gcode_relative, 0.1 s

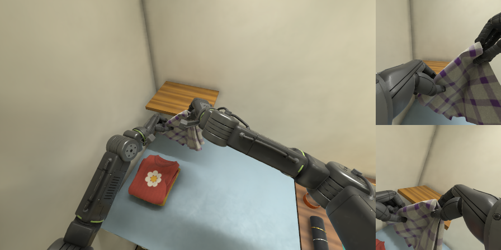R 560 40 418, 37 40 -84, 91 1 41, 0, tips 13 30 106, 18 44 106, 3 41 106, -11 39 103, -23 39 92. L 566 113 350, 40 -70 -60, -91 -22 -36, 0, tips 13 -31 105, 15 -43 106, 5 -38 54, -8 -35 48, -18 -35 44. Base. Camera 135 8 809, 69 6 -72, 9 -100 0

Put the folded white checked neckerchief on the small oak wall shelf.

T1 G91 G1 X1.0 Y-0.7 Z-1.1 A2.2 B0.2 C-0.9 S0.0
T2 G91 G1 X2.3 Y2.2 Z4.0 A3.7 B-0.8 C0.2 S0.3
